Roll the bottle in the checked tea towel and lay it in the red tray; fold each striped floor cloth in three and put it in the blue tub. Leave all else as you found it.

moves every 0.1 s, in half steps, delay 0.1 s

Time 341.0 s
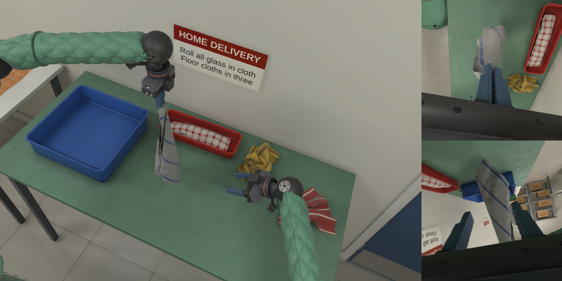C551 R540759413423550540453499412061e580740264 L477700446501600500547500588003e351670450

hold
hold
hold
hold
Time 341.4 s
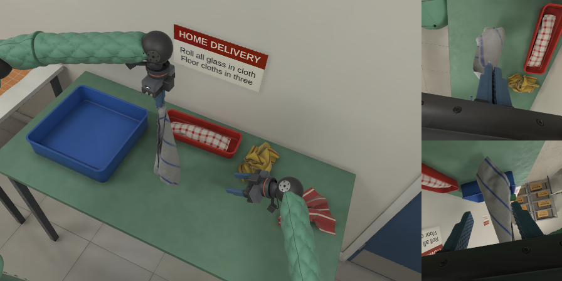C551 R540759413423550540453499412061e580740264 L477700446501600500547500588003e351670450

hold
hold
hold
hold
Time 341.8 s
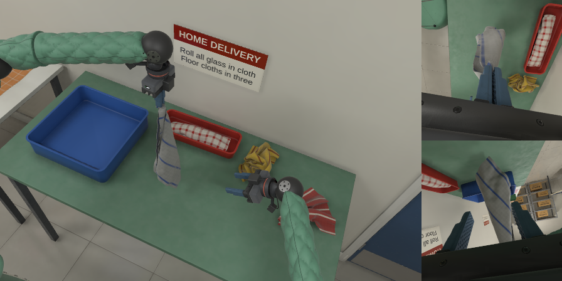C551 R540759413423550540453499412061e580740264 L477700446501600500547500588003e351670450

hold
hold
hold
hold
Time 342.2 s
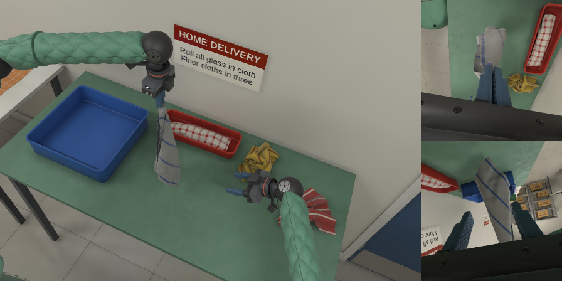C551 R540759413423550540453499412061e580740264 L477700446501600500547500588003e351670450

hold
hold
hold
hold
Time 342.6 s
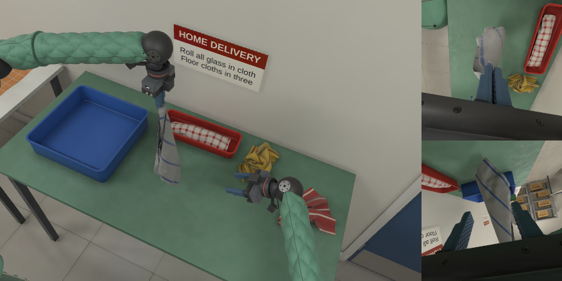C551 R540759413423550540453499412061e580740264 L477700446501600500547500588003e351670450

hold
hold
hold
hold
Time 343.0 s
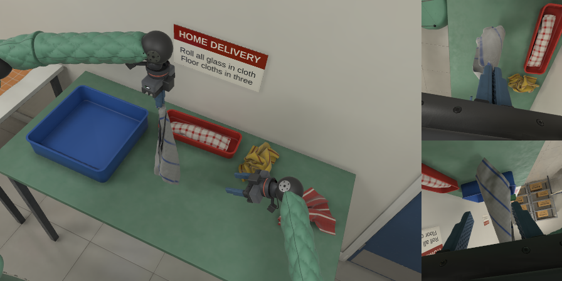C551 R540759413423550540453499412061e580740264 L477700446501600500547500588003e351670450

hold
hold
hold
hold
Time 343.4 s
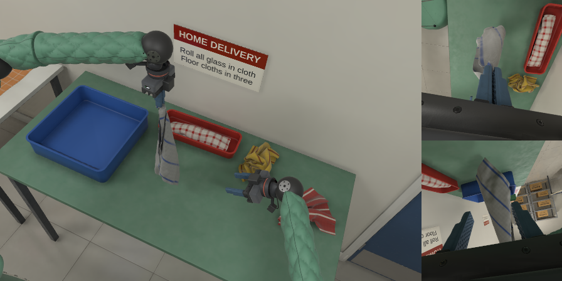C551 R540759413423550540453499412061e580740264 L477700446501600500547500588003e351670450

hold
hold
hold
hold
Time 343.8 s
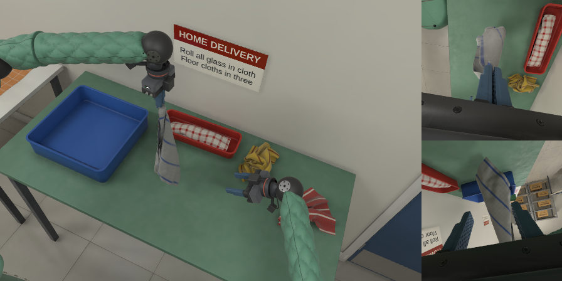C551 R540759413423550540453499412061e580740264 L477700446501600500547500588003e351670450

hold
hold
hold
hold
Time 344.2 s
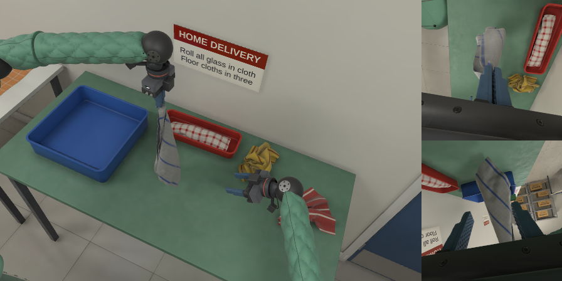C551 R540759413423550540453499412061e580740264 L477700446501600500547500588003e351670450

hold
hold
hold
L497498499500498500500
L497498499500494500500
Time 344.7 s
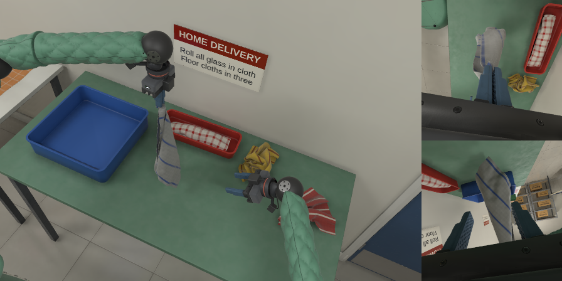C551 R540759413423550540453499412061e580740264 L477700446501600500547500588003e351670450

L497496497500490500500
L495496498500486500500
L496496500500480500500
L496496500500474500500
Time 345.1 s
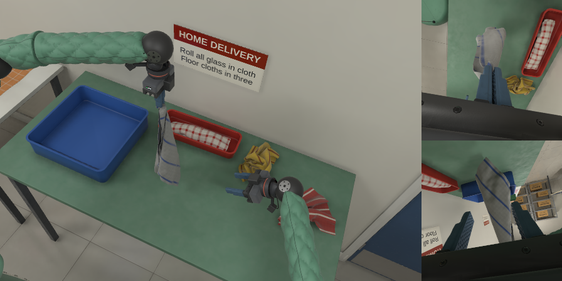C551 R540759413423550540453499412061e580740264 L477700445500600500539500592003e351670450

L497496499500470500500
L497498497500470500500
L497498497500468500500e516494496
L496496500500468500500
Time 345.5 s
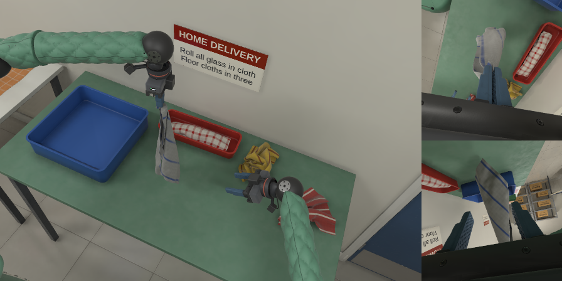C551 R540759413423550540453499412061e580740264 L477700445500600500518500598003e351669449

L496494500499468498500
L496498500499468498500
L497498499500468500500
L497498499500468500500e516494496
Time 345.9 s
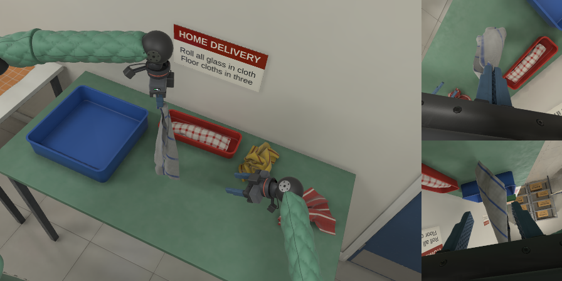C551 R540759413423550540453499412061e580740264 L477700446500600500494500600003e351667448

L497496497500468500500
L495494498500466500500
L495496498500468500500
L496498500500468500500
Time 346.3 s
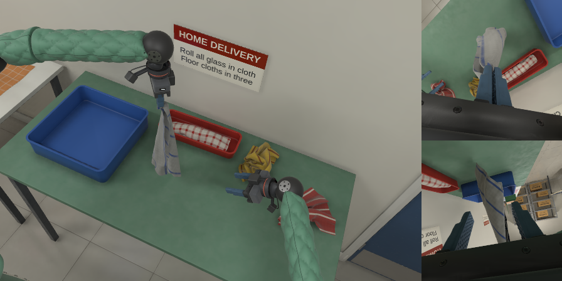C551 R540759413423550540453499412061e580740264 L477700445500600500470500595003e350664447

L497498499500468500500
L497498499499468498500e514494497
L497496499501468497500
L495494498502468499500
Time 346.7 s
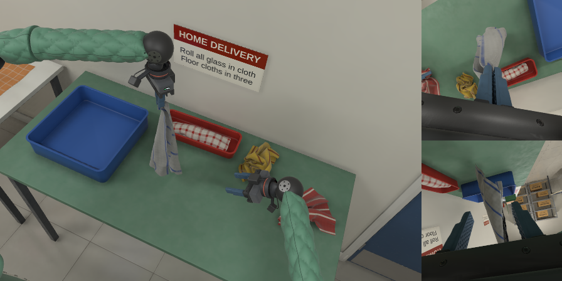C551 R540759413423550540453499412061e580740264 L477700446500600500449501586003e350662446

L495496498500468500500
L497498499500468500500
L497498499500468500500
L497496499500468500500
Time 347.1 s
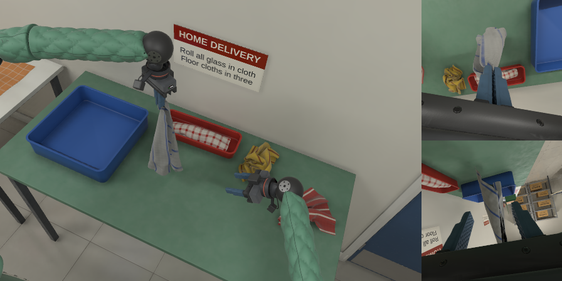C551 R540759413423550540453499412061e580740264 L477700445500600500430500571003e350660446

L496496500500468500500e515494494
L495496498500468500500
L495496498499468498500
L497498499499468498500
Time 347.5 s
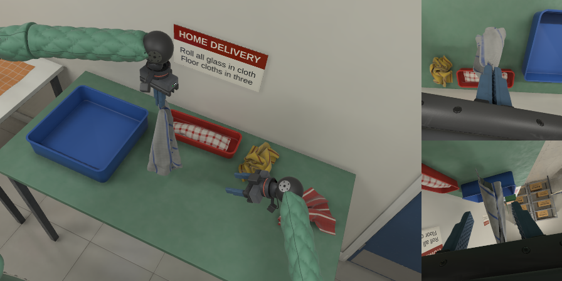C551 R540759413423550540453499412061e580741264 L477700445500600500415500552003e349657444

L496498500500468500500
L497496499500468500500e517492495
L497496499500470500500
L497496497500474500500
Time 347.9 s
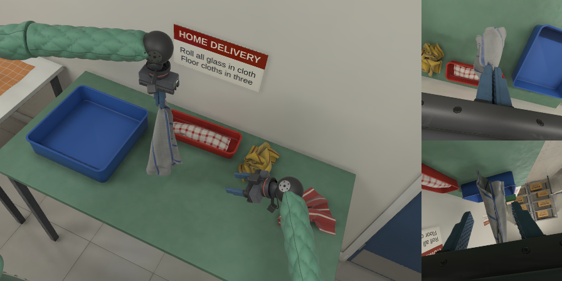C551 R540759413423550540453499412061e580740264 L477700446500600500405500531003e349655443

L495498498500478500500
L495496498500482500500
L496496500500488500500
L497498499500492500500
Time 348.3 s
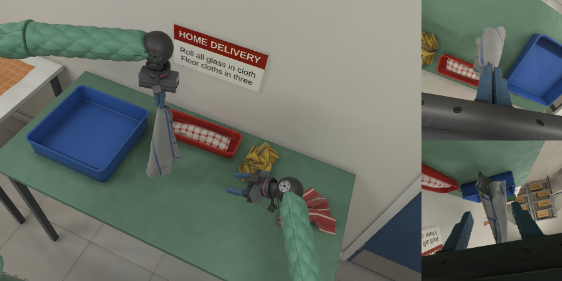C551 R540759413423550540453499412061e580740264 L477700445500600500401500516003e349654442

hold
hold
hold
hold
hold
